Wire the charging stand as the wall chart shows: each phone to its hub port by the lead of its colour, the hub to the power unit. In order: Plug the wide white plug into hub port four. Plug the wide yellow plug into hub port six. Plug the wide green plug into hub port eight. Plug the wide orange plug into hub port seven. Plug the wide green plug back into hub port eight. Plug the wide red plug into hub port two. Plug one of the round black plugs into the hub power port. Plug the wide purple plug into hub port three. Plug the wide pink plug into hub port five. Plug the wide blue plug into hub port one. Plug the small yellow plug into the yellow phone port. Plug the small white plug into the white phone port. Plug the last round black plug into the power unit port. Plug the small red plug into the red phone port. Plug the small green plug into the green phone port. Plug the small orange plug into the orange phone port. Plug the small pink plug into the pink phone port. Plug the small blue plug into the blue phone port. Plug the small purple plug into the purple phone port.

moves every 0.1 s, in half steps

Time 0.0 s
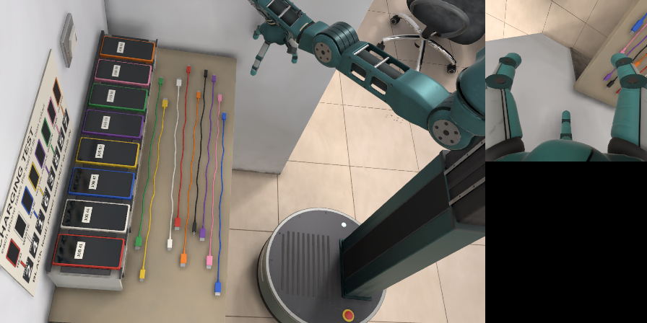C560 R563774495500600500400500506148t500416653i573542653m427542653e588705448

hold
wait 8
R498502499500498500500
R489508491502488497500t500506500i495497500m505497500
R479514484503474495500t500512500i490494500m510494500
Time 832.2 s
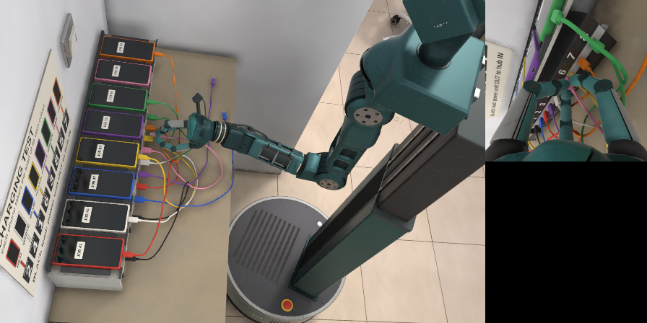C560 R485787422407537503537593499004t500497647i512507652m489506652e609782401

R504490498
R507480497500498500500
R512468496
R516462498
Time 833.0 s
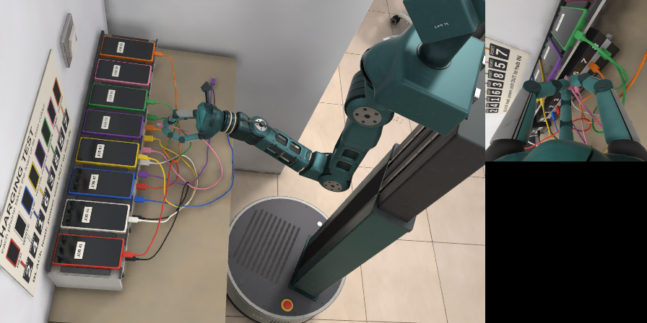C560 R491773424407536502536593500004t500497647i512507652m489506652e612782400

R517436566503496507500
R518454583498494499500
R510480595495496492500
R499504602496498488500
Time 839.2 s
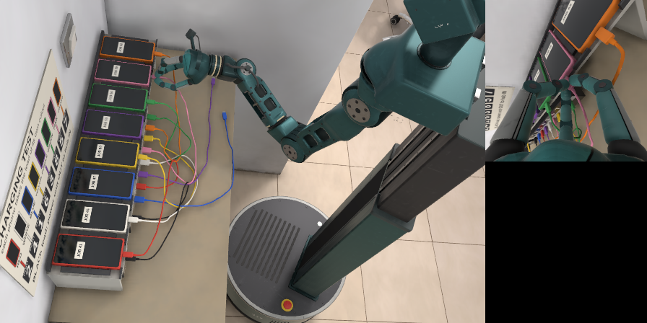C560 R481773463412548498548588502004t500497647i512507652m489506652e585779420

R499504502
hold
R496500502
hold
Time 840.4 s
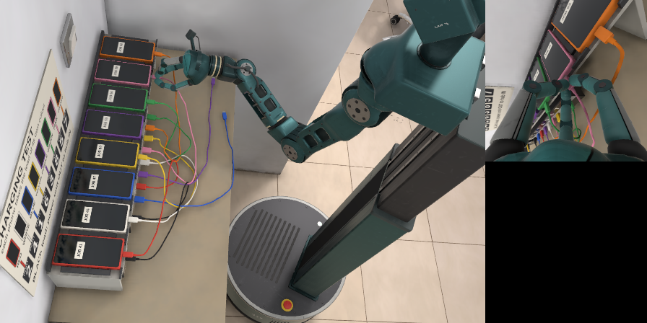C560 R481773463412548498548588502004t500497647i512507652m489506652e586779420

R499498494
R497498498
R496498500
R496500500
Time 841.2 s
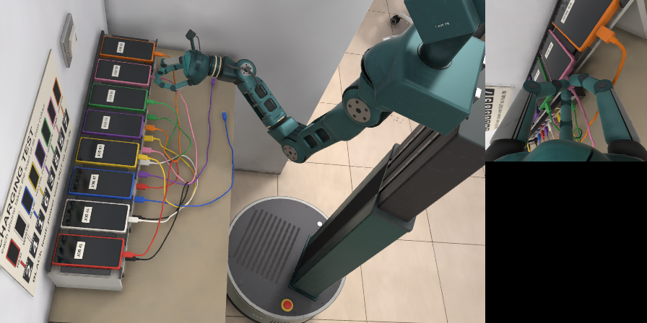C560 R481773463412548498548588502004t500497647i512507652m489506652e586779420

R498500496
R497498498
R498498499
R500498500
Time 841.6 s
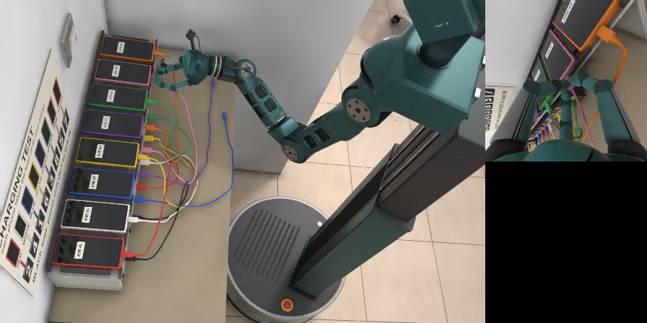C560 R481773463412548498548588502004t500497647i512507652m489506652e586779420

R498498499
R497498498
R496498500
hold
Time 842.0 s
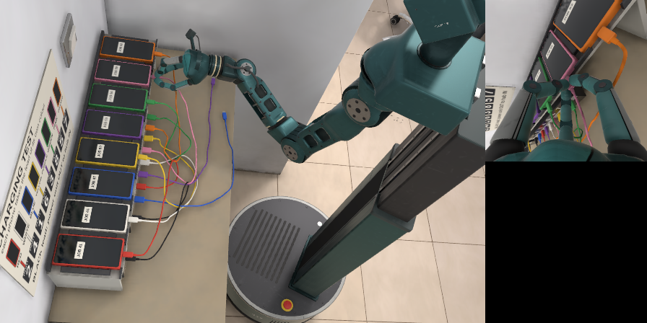C560 R481772463412548498548588502004t500497647i512507652m489506652e585779420

hold
R494502498
hold
R494502498
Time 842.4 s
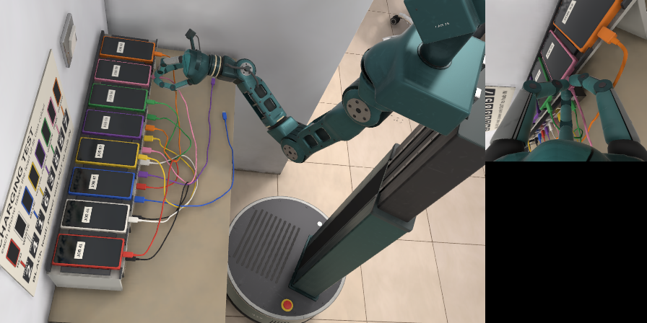C560 R481772463412548498548588502004t500497647i512507652m489506652e585779420

R491502499
hold
R491502499
R491502499501500498500
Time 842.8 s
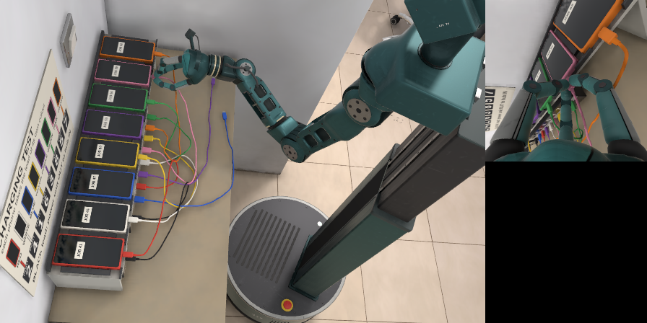C560 R481772463412548498548588502004t500497647i512507652m489506652e585779420

R488502500
R488502500499502497500
R488502500
R487502499499500497500
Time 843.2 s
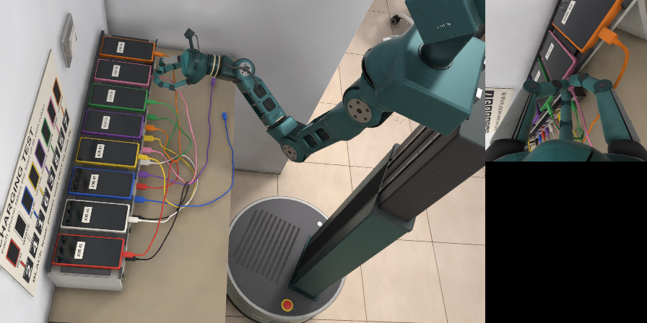C560 R480772463413550499550587501003t500497647i512507652m489506652e585779420

R487502499500500496500
hold
R487504499499500497500
R487504499499500497500
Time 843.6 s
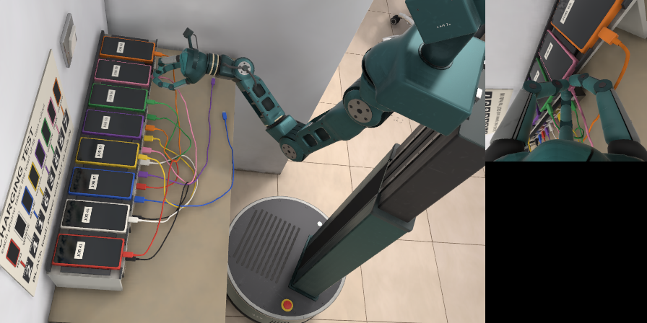C560 R480772463415552499552585501003t500497647i512507652m489506652e584779420

R488502500500500496500
hold
R487502499499500497500
R488502500
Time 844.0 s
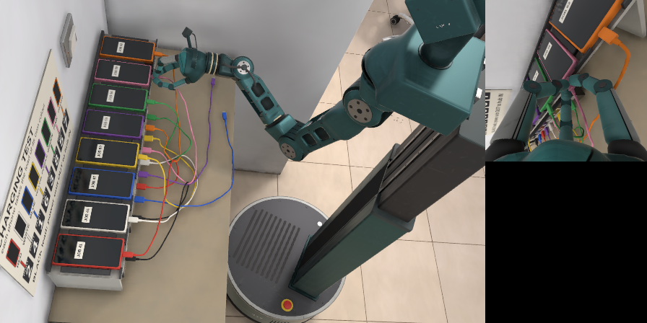C560 R480772463416554500554584501003t500497647i512507652m489506652e583778421

R490502501
hold
R491504499
hold
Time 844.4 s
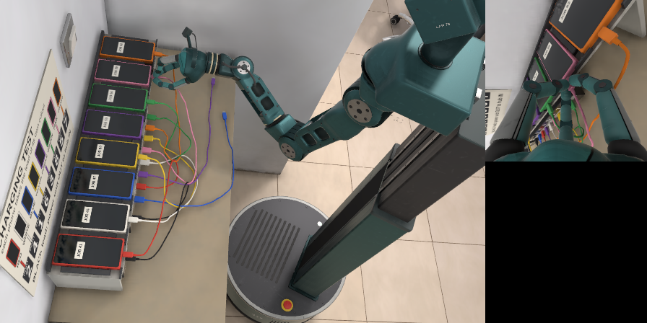C560 R480772463416554500554584501003t500497647i512507652m489506652e583778421

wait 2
R493502500
hold
R491502499
R493502500
R496502500
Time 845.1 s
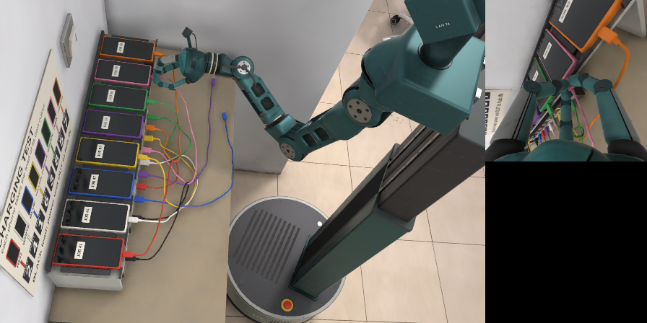C560 R480772463416554500554584501003t500497647i512507652m489506652e583778421

R496504500
hold
R498498499
hold
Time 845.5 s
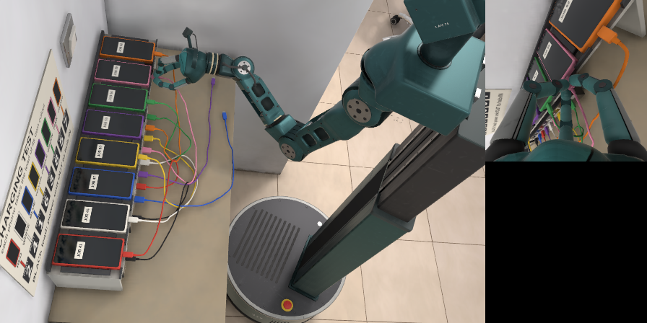C560 R480772463416554500554584501004t500497647i512507652m489506652e584778421

R497500501
R501500503
R499500502
R496498502
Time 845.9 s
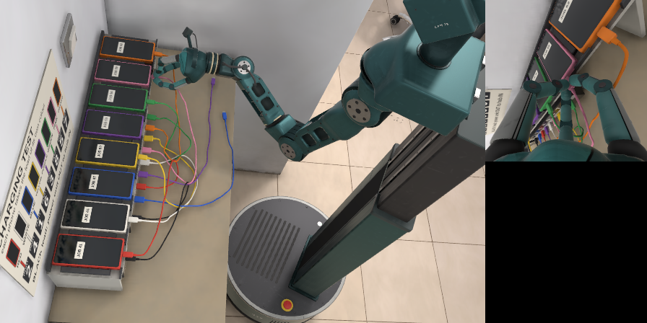C560 R480772463416554500554584501004t500497647i512507652m489506652e584778421

R494498501
hold
R496500502
hold
R499502502
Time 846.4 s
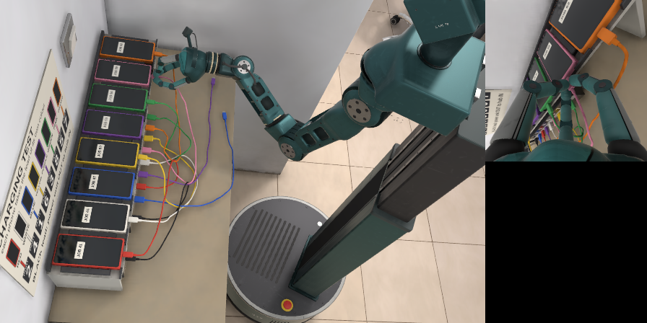C560 R480772463416554499554584501004t500497647i512507652m489506652e583778421

hold
R497504501
R501504498
R499504497
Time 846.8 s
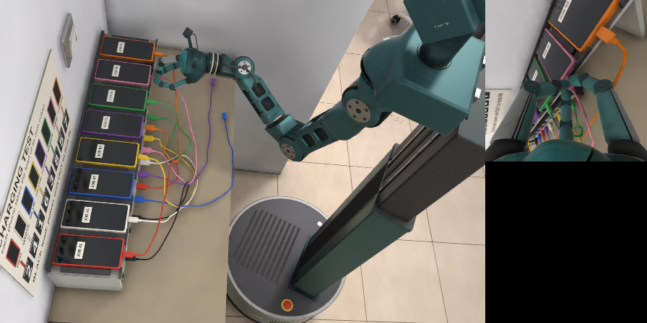C560 R481773463416554500554584501004t500497647i512507652m489506652e584778421

R497502498
R494500498
hold
hold
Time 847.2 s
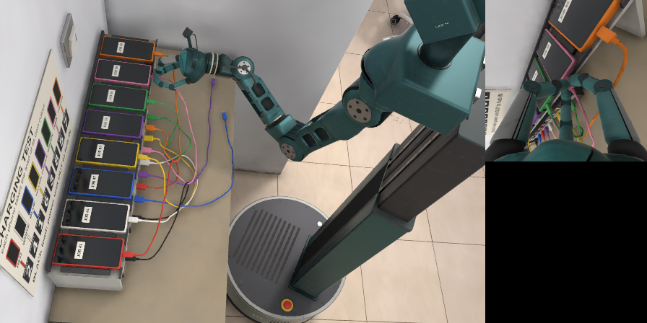C560 R480773463416554500554584501004t500497647i512507652m489506652e584778421

R495502497
R498500496
R499500494
hold
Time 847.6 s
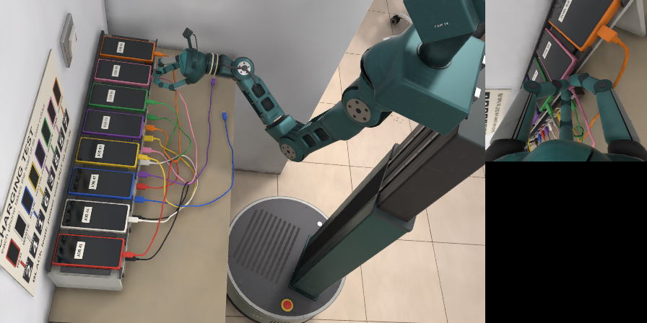C560 R480773462416554500554584501004t500497647i513507652m489506652e584779420

R500500496
R500498496
R498496496
R495498497
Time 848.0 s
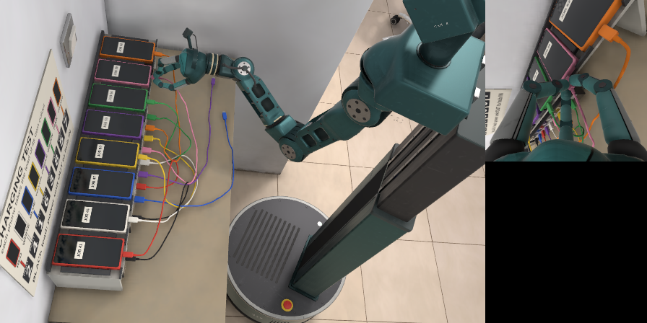C560 R480772462416554500554584501004t500497647i513507652m489506652e584779420

hold
R494500498
hold
hold
R497500498
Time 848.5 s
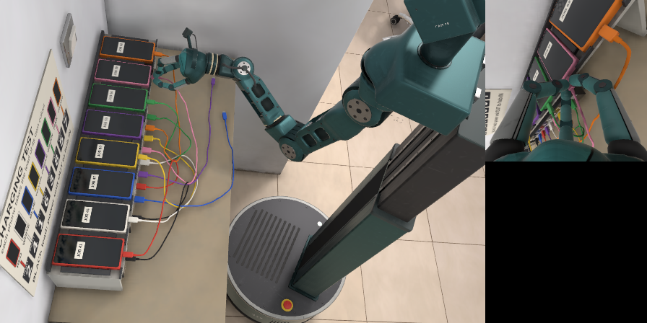C560 R480772462416554500554584501004t500497647i513507652m489506652e584778420

R498498499
R497496501
R499498502
R502498501
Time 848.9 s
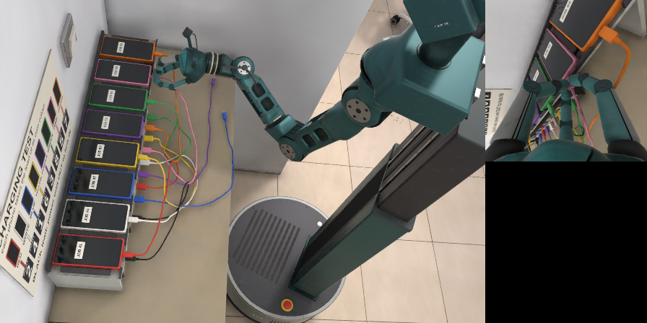C560 R480772462416554500554584501004t500497647i512507652m489506653e584778421

R501498503
R496496502
R496498502
R494498501
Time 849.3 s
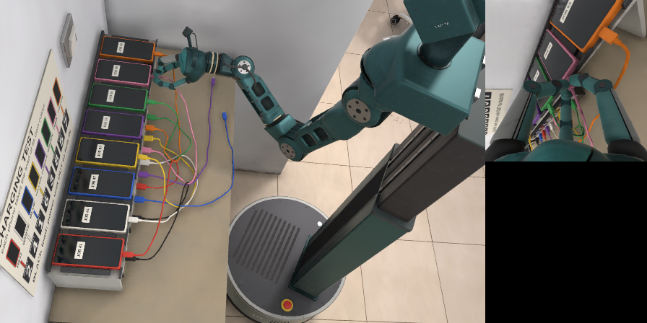C560 R480772463416554499554584501004t500497647i512507652m489506653e584778421

R494500501
hold
hold
R494500501
R492500502
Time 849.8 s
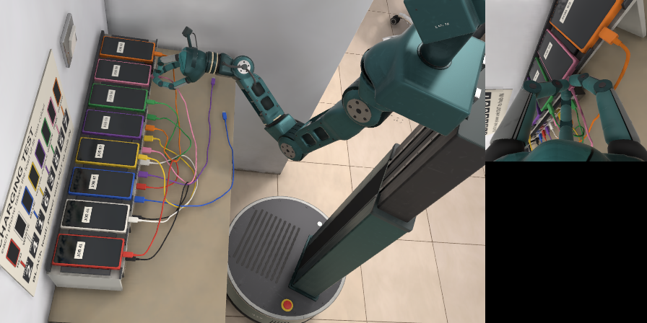C560 R480772463416555499554584501004t500497647i512507652m489506653e583778421

hold
R492500502
hold
R490500501501502498500
R490500501
